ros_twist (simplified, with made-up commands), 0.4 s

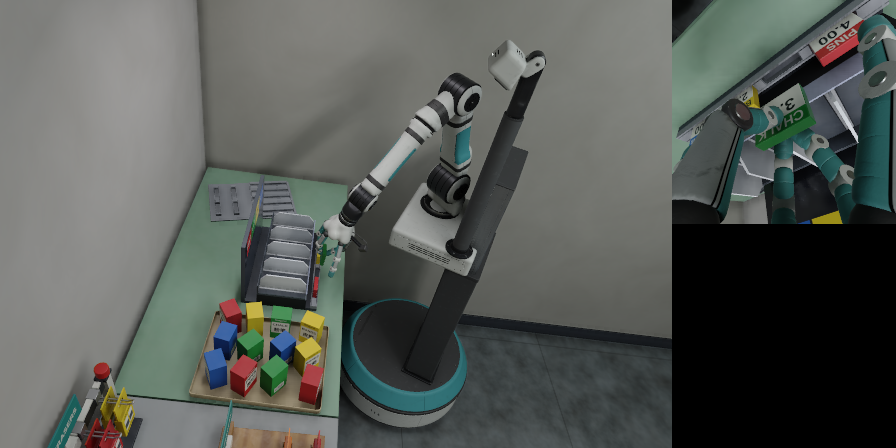R 330 372 125, 32 14 -94, 85 39 35, 11, tips 0 -15 146, 91 -30 145, 8 10 146, -8 10 146, -89 -29 145. Base. Camera -79 1442 1228, 26 -71 -65, -89 -44 13

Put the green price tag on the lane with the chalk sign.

twist: {linear: {x: -0.012, y: 0.023, z: -0.100}, angular: {x: -0.02, y: 0.01, z: -0.01}}
gripper: {position: 0.000}
thumb: {thumb_x: 0.000, thumb_y: 0.000, thumb_z: 0.000}
index: {index_x: 0.000, index_y: 0.000, index_z: 0.000}
middle: {middle_x: 0.000, middle_y: 0.000, middle_z: 0.000}
ring: {ring_x: 0.000, ring_y: 0.000, ring_z: 0.000}
little: {little_x: 0.000, little_y: 0.000, little_z: 0.000}
cmd_vel: {linear: {x: 0.000, y: 0.000}, angular: {z: 0.000}}
